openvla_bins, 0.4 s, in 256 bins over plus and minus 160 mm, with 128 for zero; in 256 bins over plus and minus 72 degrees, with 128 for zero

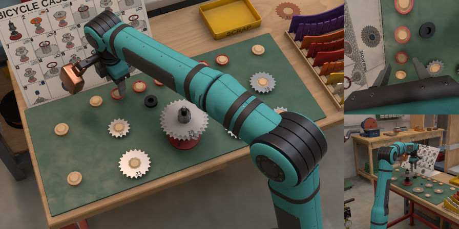R -165 -89 1354, 2 54 84, 60 67 -45, 59. Camera 1143, -2 -54 -84

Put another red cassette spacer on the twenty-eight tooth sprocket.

128 134 138 128 128 128 136
